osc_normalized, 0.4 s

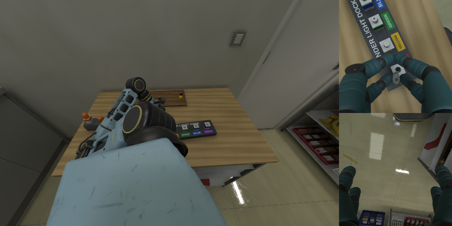R 411 -182 273, 0 0 -100, 0 100 0, 112, tips 19 -66 131, 19 66 131, -19 66 131, -19 -66 131. L 135 460 148, 40 -26 -88, -54 -84 0, 0, tips 19 5 131, 19 -8 130, -19 -11 131, -19 14 131. Base. Head 74 47. Camera 73 77 618, 18 65 -73, 96 -27 0

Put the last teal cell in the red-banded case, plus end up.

[0.000, 0.000, 0.000, 0.000, 0.000, 0.000, -1.00, 0.000, 0.000, 0.000, 0.000, 0.000, 0.000, 0.000, 0.000, 0.000, 0.000, 0.000, 0.000, 0.009, -0.020, -0.102, -0.004, 0.003, -0.038, 1.00, 0.000, 0.000, 0.000, 0.000, 0.000, 0.000, 0.000, 0.000, 0.000, 0.000, 0.000, 0.000, 0.000, 0.000, 0.000, 0.000, 0.000]
